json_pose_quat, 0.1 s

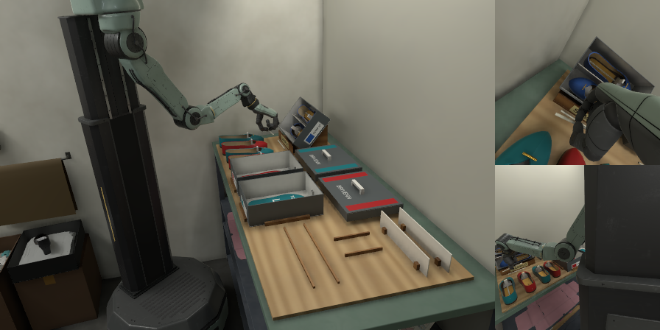R 155 676 82, 2 2 -100, 65 76 2, 0, tips 22 47 128, 25 67 130, 8 53 83, -13 50 74. Base. Camera 1367 -787 767, -62 66 -41, 75 66 -7
{"arm": {"position": [0.155, 0.676, 0.082], "rotation": [0.005, 0.348, 0.937, 0.010], "gripper": 0.000, "thumb": [0.022, 0.047, 0.128], "index": [0.025, 0.067, 0.130], "middle": [0.008, 0.053, 0.083], "ring": [-0.013, 0.050, 0.074]}, "base": [0.000, 0.000, 0.000]}

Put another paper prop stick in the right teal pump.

{"arm": {"position": [0.155, 0.676, 0.086], "thumb": [0.023, 0.047, 0.127], "index": [0.025, 0.065, 0.129]}, "base": [0.000, 0.000, 0.001]}
